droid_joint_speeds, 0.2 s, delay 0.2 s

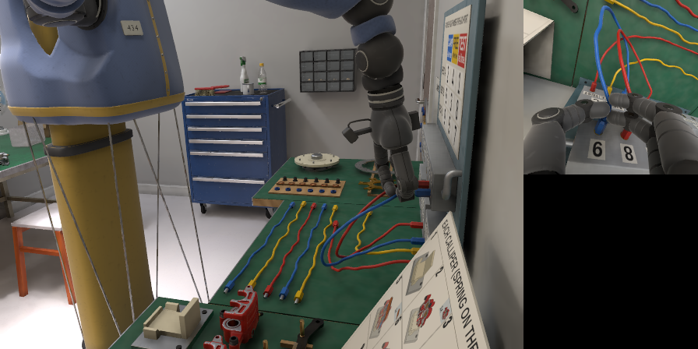R joints 98 37 -114 80 -60 9 21, 945 -270 217, 15 15 -98, -41 91 7, 0, tips 0 -13 157, 15 6 161, -15 5 161. Torso joints 841. Base. Camera 1047 -1068 499, -42 86 -29, 90 43 -5

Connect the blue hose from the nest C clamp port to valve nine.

[0.01, -0.01, 0.00, -0.03, -0.01, 0.02, -0.01, 0.91, 0.000, -0.066, 0.012, 0.000, 0.087, 0.012, 0.000, 0.094, 0.016, 0.000, 0.000, 0.000, 0.00]
